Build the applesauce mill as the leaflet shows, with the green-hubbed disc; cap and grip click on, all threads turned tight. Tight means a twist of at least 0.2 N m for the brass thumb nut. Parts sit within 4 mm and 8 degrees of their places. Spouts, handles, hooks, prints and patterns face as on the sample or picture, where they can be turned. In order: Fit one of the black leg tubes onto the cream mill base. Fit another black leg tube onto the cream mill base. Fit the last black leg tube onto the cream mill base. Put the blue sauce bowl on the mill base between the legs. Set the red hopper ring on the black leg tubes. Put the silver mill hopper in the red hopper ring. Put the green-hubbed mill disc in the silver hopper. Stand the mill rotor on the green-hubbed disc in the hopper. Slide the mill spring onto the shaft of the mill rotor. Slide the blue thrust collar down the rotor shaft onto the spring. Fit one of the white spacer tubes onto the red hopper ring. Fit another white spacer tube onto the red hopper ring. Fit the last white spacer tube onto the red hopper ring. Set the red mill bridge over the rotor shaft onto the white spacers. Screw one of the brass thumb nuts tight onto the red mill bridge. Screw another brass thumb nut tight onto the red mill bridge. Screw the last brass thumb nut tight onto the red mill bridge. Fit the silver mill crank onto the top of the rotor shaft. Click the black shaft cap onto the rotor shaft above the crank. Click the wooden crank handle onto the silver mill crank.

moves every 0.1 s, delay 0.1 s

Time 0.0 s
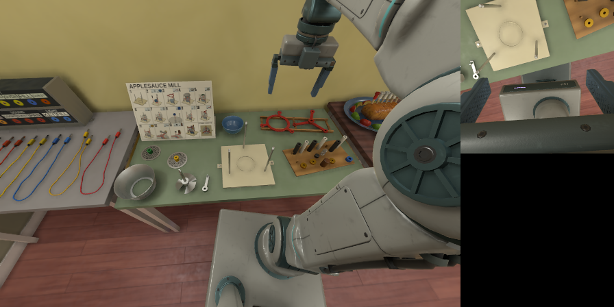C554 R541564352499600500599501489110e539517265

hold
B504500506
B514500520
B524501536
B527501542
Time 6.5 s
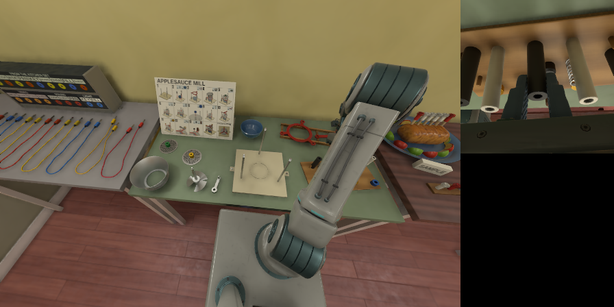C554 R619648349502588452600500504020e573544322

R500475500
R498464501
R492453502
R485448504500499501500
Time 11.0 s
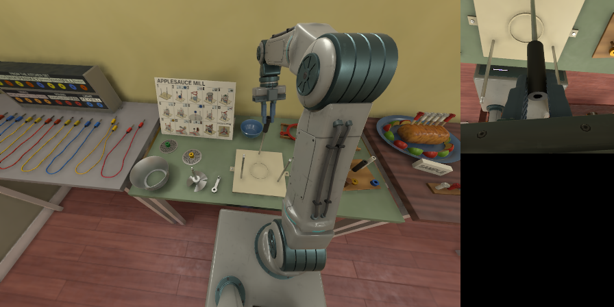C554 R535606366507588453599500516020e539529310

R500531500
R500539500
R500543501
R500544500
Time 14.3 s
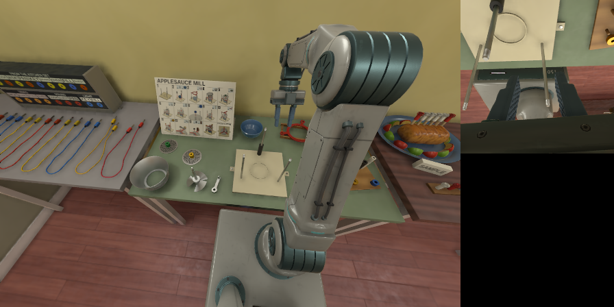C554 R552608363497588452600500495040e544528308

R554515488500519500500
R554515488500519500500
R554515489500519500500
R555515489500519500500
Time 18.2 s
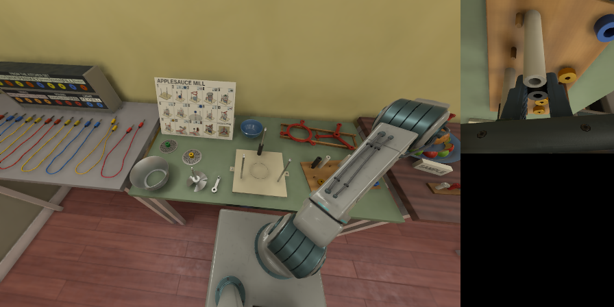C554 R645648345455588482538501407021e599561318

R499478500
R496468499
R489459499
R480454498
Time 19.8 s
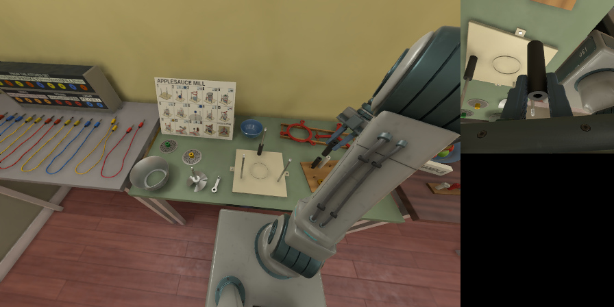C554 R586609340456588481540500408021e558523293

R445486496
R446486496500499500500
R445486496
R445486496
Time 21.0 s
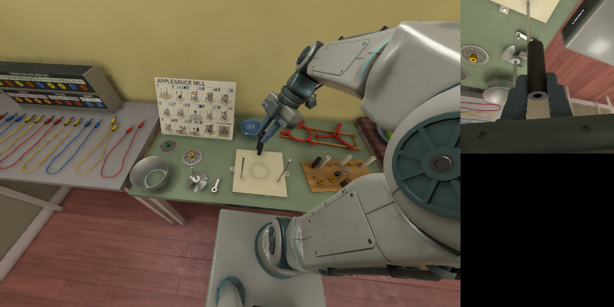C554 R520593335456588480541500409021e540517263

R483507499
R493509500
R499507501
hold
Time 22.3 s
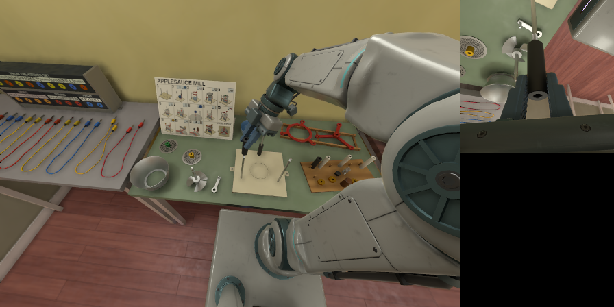C554 R509599333456587480541500409021e539517262

R500510500
R500509500
R500508500
R500507500
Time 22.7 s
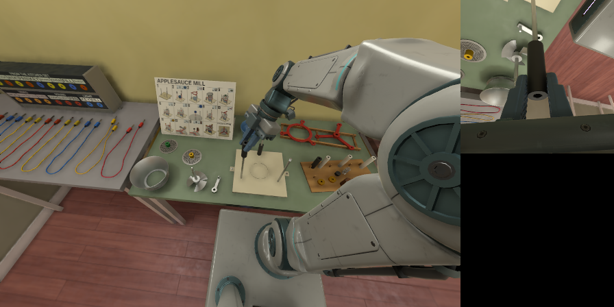C554 R509603333456587480541500409021e539517263

R500506500
hold
R500501500
hold
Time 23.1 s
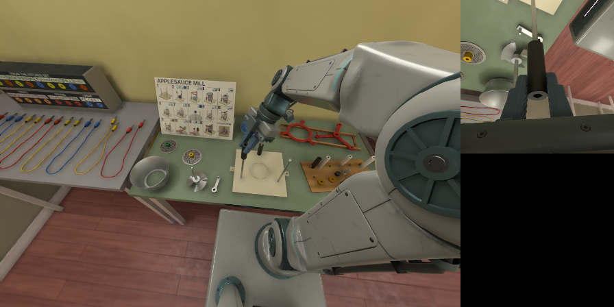C554 R509605333456587480541500409021e539517265

hold
R501505500
R501511500
R500522500
R500531500
R500538501
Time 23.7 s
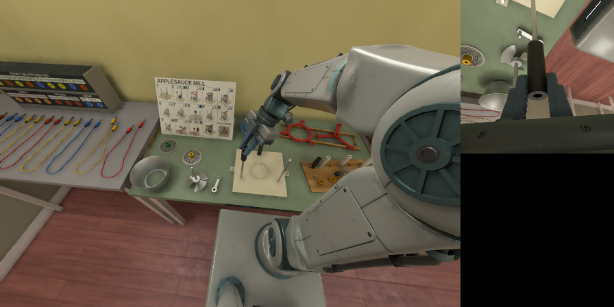C554 R509609333456587480541500409021e539517267

R500542501
R500544500
R500544501
R500543501
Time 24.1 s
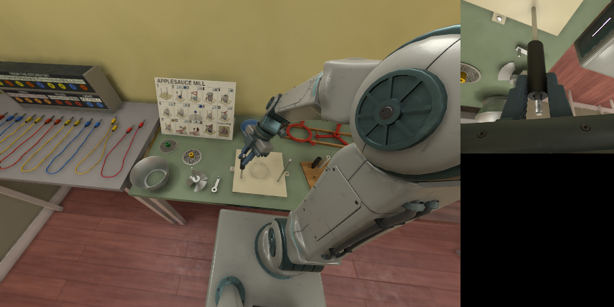C554 R509628333456587480541500409021e540518281

R500540501
R500533501
R500524501
R500515501
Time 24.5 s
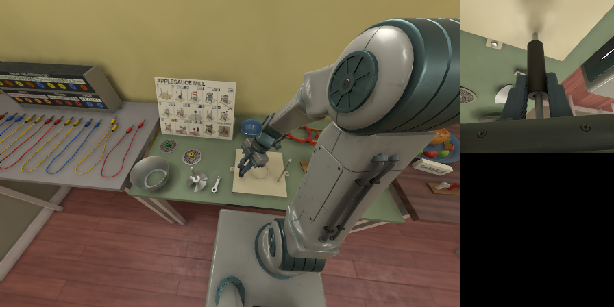C554 R509642333456588480541500409021e540521291

R500509501
hold
hold
hold
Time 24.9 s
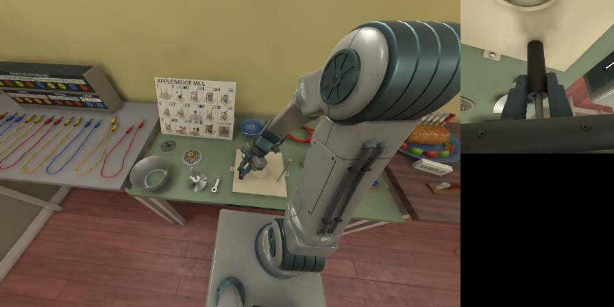C554 R509647333456588480541500409021e540522296

R500500500
hold
hold
hold
R500500500500500500515
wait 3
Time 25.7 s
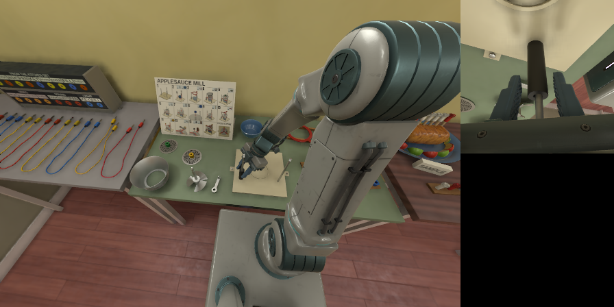C554 R509647333456588480541500409036e540522296

R500498500
R500494501
R500486501
R500475500
R500463500
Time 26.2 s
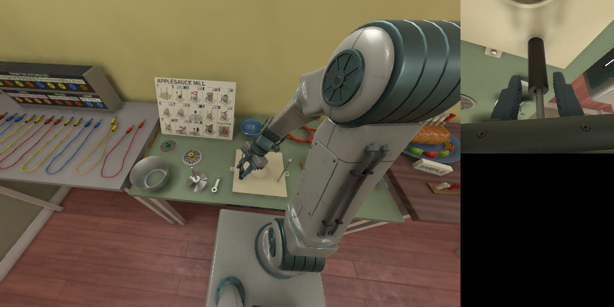C554 R509644333456588480541500409036e540521293

R500453499
R500447500
R500444499
R503446500500500500500
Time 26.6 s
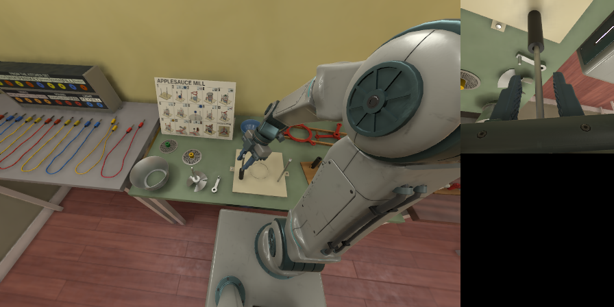C554 R509624333456588480541500409036e539517274

R509451501500501500500
R519462504500503500504
R533479507500505500500
R545494509499507500500
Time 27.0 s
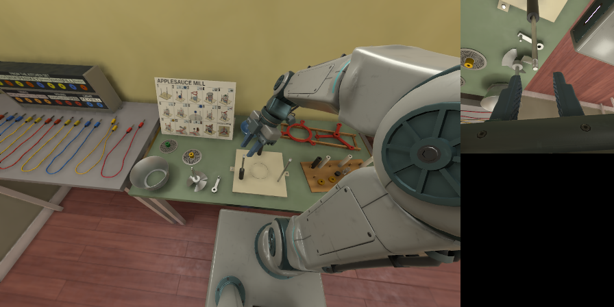C554 R514605334456588482538501408040e539517265

R552503510499509500500
R555506510500509500500
R556508510500509500500
R556508511500509500500
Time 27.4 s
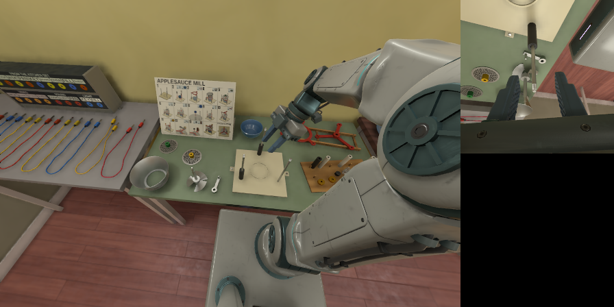C554 R533606338454588486529500404040e541517268

R556508511500509500500
R556507510500509500500
R556507510500509499500
R555508511500509499500
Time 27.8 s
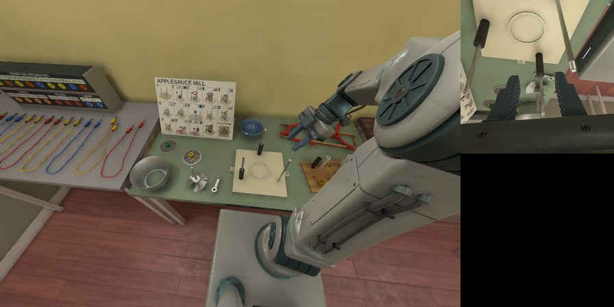C554 R556609342452587493516500401040e546518278

R555509511500509500500
R554512510500509500500
R552519510500509500500
R546528509501508499500
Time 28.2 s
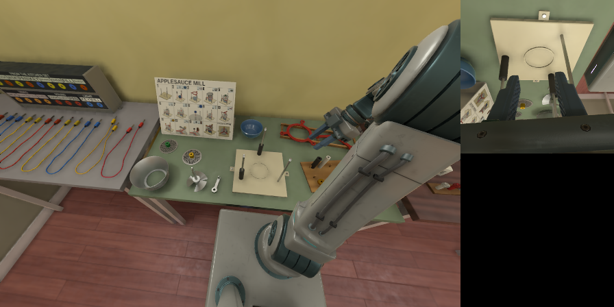C554 R578613347451587499503500400040e554521289

R538538507501506499500
R527543505500504500500
R516542503500503500500
R508535502
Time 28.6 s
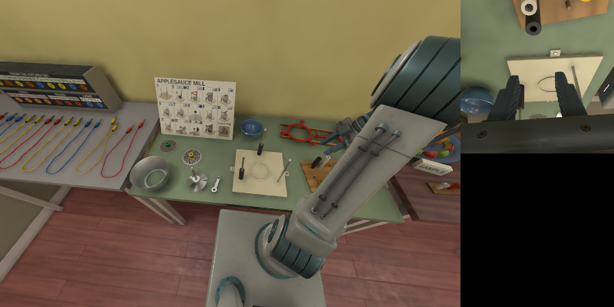C554 R594627350451587503494501400040e565528301

R502523500
R500514500
R500506500
hold
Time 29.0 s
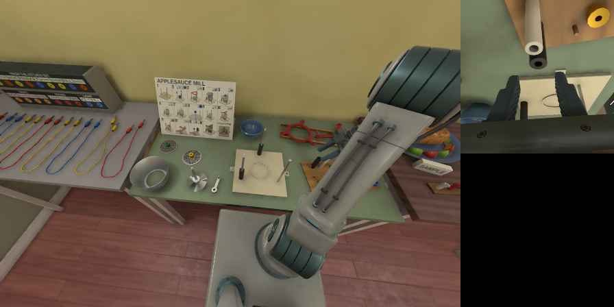C554 R596638350452587504493501400040e569532306

hold
hold
R500505499
R500511498499501500500
R500519499
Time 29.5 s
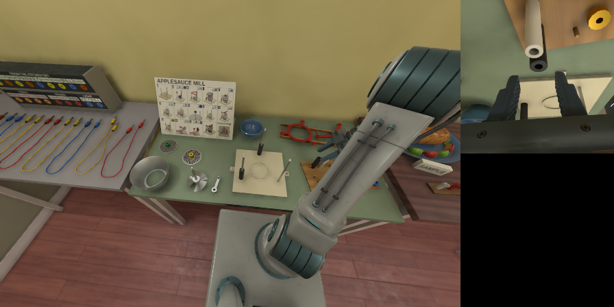C554 R596639350452588504493501400040e569532307

R500522500
R500519500
R500511500
R499505500
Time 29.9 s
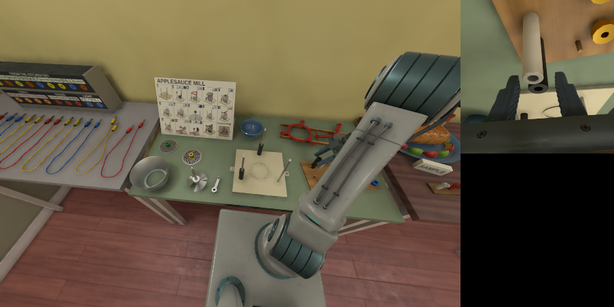C554 R596647350452588504492500400040e572535310

hold
R500500500
R500499500500500500470
hold
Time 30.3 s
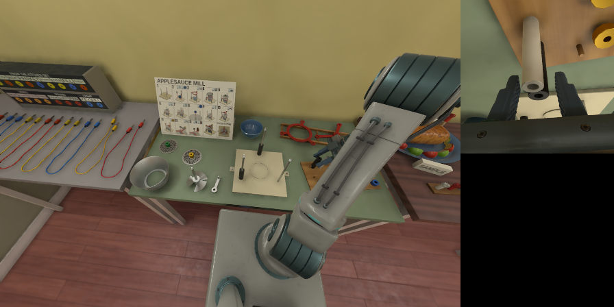C554 R596648350452588504492500400039e572536311

R500500500
hold
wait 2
R500495500
R500488499
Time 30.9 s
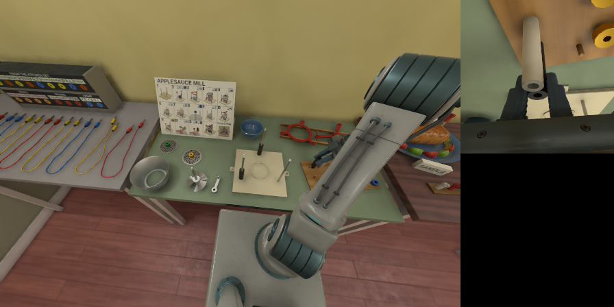C554 R596648350452588504492500400020e572536311

R498476499
R495465497
R489455495
R482450491
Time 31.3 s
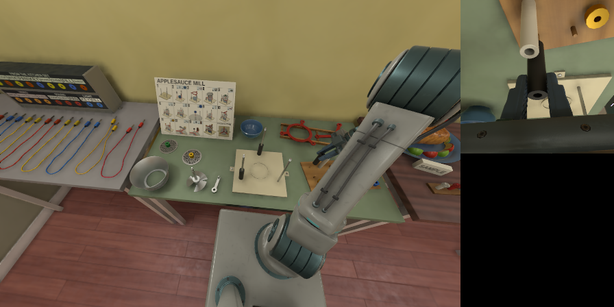C554 R595637349452588504492500400020e569532306

R472451486
R465455483500501500500
R461459481
R460461480
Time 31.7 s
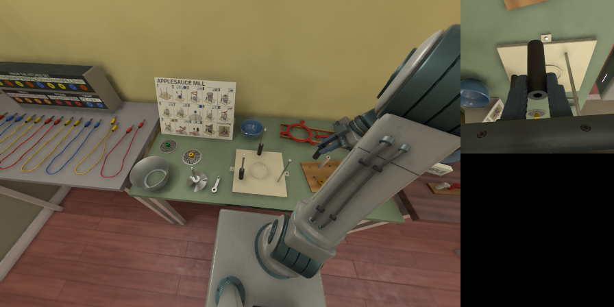C554 R581615342453588505491501400020e554520286

R460462480
R460462480500501501500
R462464481
R464467482
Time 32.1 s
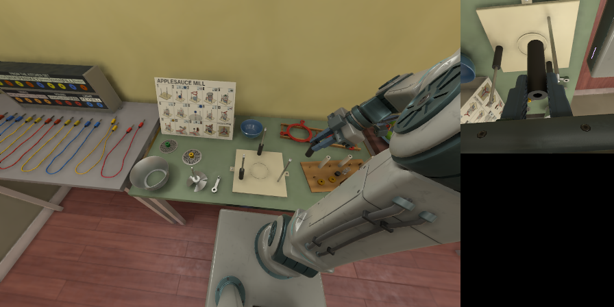C554 R567602335452588505490501400020e545517270

R471477486
R478488490499500500500
R488500495
R495507498
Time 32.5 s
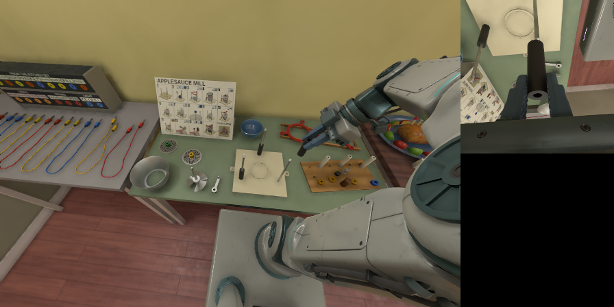C554 R555594330452588505490500400020e539517255

R499507499
hold
hold
hold
R496500501
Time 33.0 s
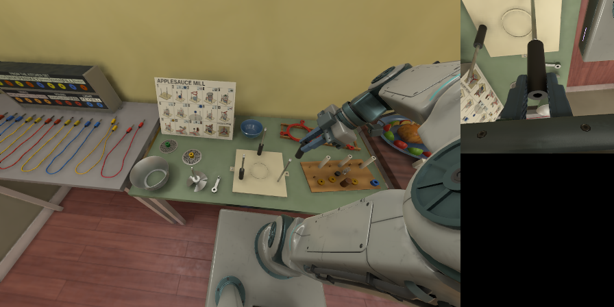C554 R555596329452588505490500401020e539517255

R491501501501500500500
R489503501
R490505501
R494508502
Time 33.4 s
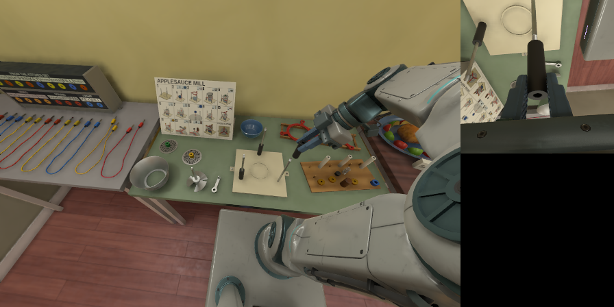C554 R552597330452588505490501401020e538517254

R497510501
R499510500
R500509500
R500509500
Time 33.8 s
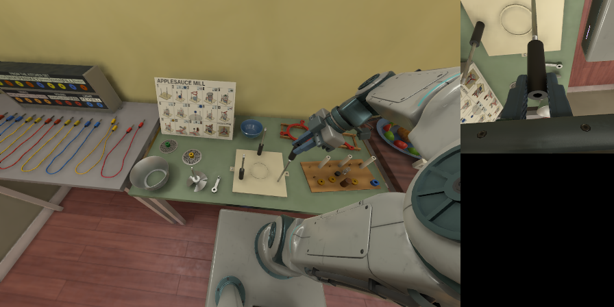C554 R550600330452588505490501401020e538517255

R501509500
R501507500
R500506500
hold
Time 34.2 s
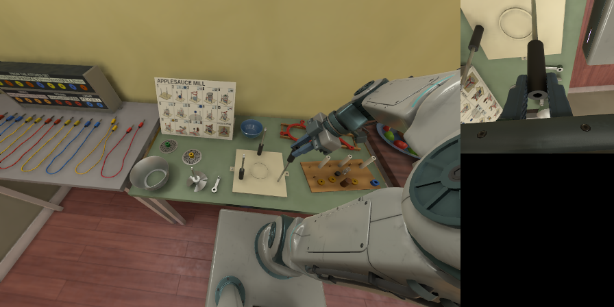C554 R551604330452588505490500401020e539517256

hold
hold
R500505500
R500511500
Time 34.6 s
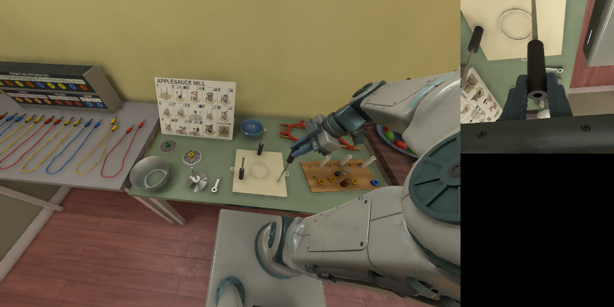C554 R551605330452588505490501401020e539517257

R500522500
R500531500
R500538500
R500542500
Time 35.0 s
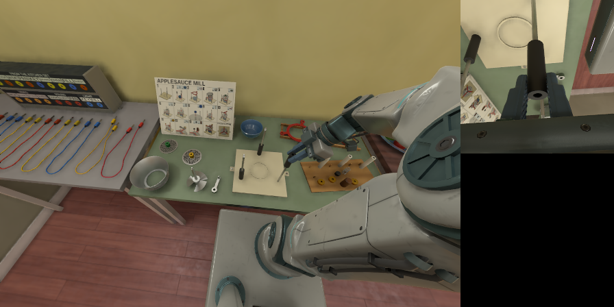C554 R551617330452588505490500401020e541517263

R501544500
R501544501
R501543501
R500541500
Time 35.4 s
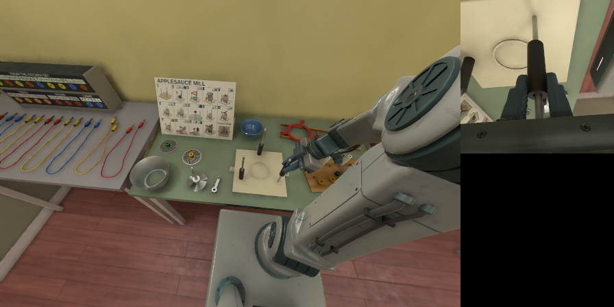C554 R551635330452588505490500401020e547518277

R500533501
R500524501
R500515501501500500500
R500509501
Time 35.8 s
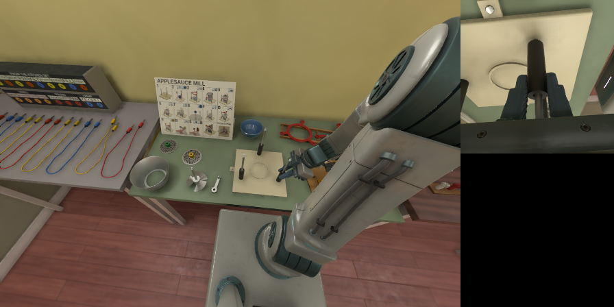C554 R551645330453588505490500401020e550520286

hold
hold
hold
R500500501500500500515
hold
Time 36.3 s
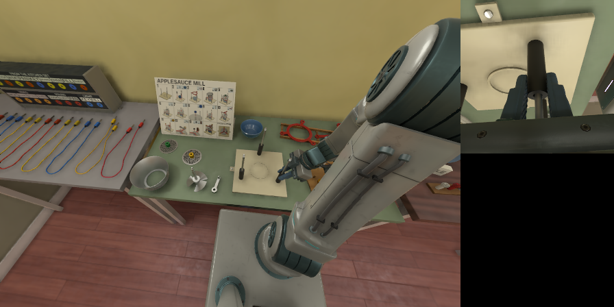C554 R551647330452588505490500401020e551521288

hold
hold
R500497499
R500492499
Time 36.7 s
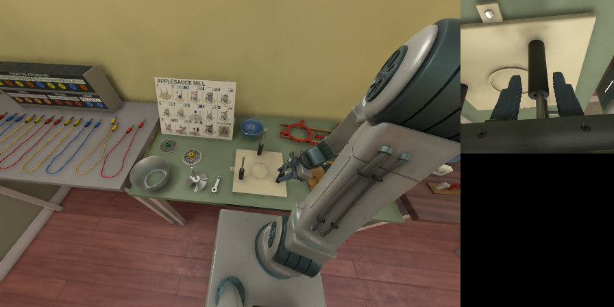C554 R551647330452588505490500401035e551521289

R500483500
R500473500
R500462500
R500453499
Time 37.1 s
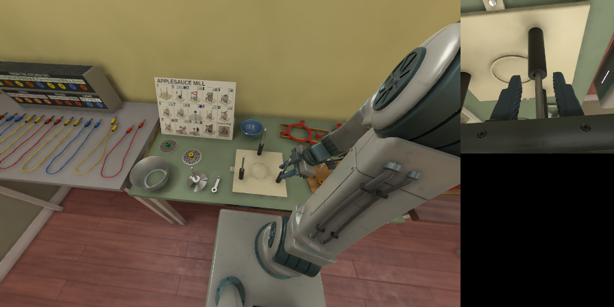C554 R551636330452588505490500401035e547518278

R500447499
R501444500
R500448502500499500500
R499455504500498499500
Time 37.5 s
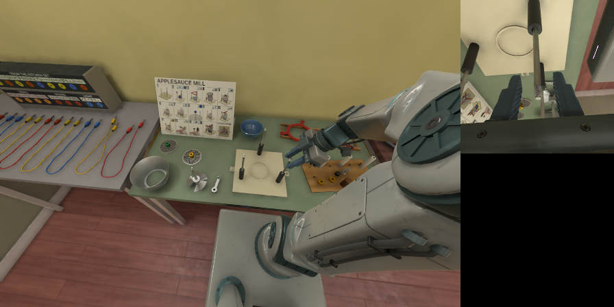C554 R551614330453588505490501400035e541517262

R498468510500495498494
R498483516501491497500
R498498523502487496500
R497508528502484495500
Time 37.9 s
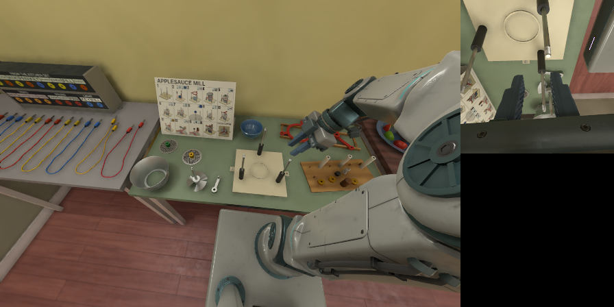C554 R550606335455589502499502400029e540517260

R496513532503482495500
R496515533503482495500
R497514532504482494500
R497514532505482494500
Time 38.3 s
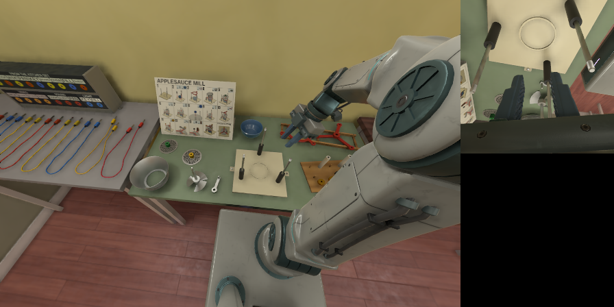C554 R549611349464593495527505404029e544518277

R497514533505481495500
R497514533505482496500
R497513533506482496500
R496513532507482496500
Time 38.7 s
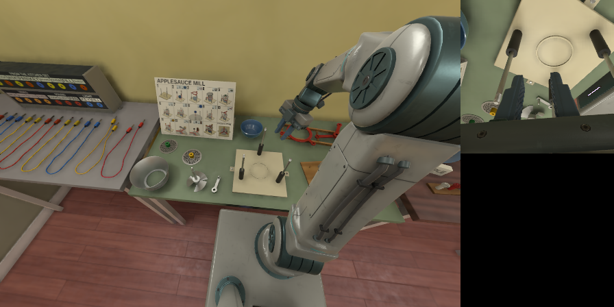C554 R547617361470595493549509413029e545520287

R496513533506482496500
R496513533506482497500
R497513533507482497500
R496513533507482497500
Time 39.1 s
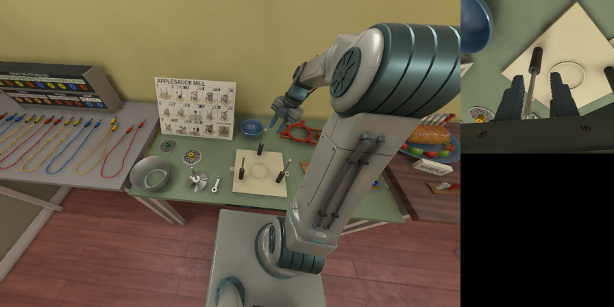C554 R546622374477597494570513430029e546524299

R496513533507482498500
R496513533507482499500
R496513532507482499500
R495513532507482499500
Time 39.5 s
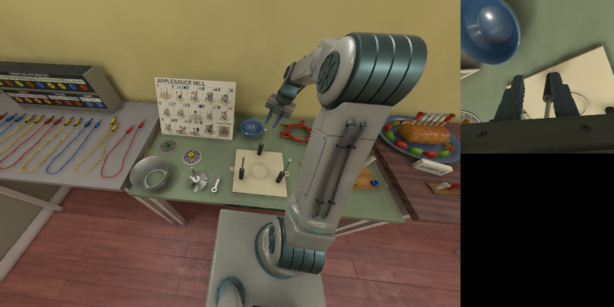C554 R544627388480598498586517452029e547529309

R495515532507482500500
R496518530507483501500
R497524524505487501500
R498530516504491500500
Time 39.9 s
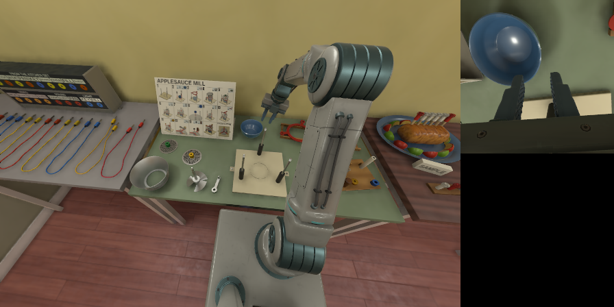C554 R542634400480598503595520476029e548535319

R499529509502495500500
R500521504
R500511501
R500504500501500500500
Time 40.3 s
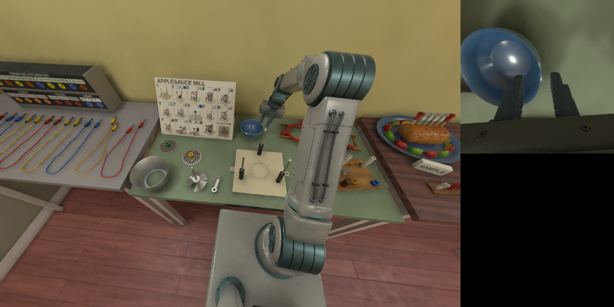C554 R542645404479598503596521482029e550541326

hold
hold
hold
R500505499
R499510499499500500500
